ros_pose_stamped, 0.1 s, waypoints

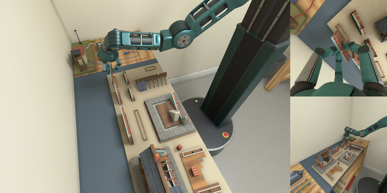R 623 -250 125, 12 -13 -98, -25 96 -15, 5, tips 0 -4 150, 17 10 151, -7 4 146. Base. Camera 707 403 705, -24 -55 -80, -90 44 -4
pose: {position: {x: 0.6228, y: -0.2499, z: 0.1246}, orientation: {x: -0.131, y: 0.987, z: -0.071, w: 0.050}}
gripper: {position: 0.0047}
thumb: {thumb_x: 0.0000, thumb_y: -0.0041, thumb_z: 0.1504}
index: {index_x: 0.0174, index_y: 0.0100, index_z: 0.1515}
middle: {middle_x: -0.0067, middle_y: 0.0038, middle_z: 0.1458}
base: {forward: 0.0000, left: 0.0000, turn_left: 0.000}

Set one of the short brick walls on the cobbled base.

pose: {position: {x: 0.6296, y: -0.2384, z: 0.1285}, orientation: {x: -0.019, y: 0.993, z: -0.063, w: 0.097}}
gripper: {position: 0.0109}
thumb: {thumb_x: 0.0000, thumb_y: 0.0166, thumb_z: 0.1364}
index: {index_x: -0.0124, index_y: -0.0072, index_z: 0.1311}
middle: {middle_x: 0.0101, middle_y: -0.0056, middle_z: 0.1330}
base: {forward: -0.0001, left: 0.0000, turn_left: 0.000}
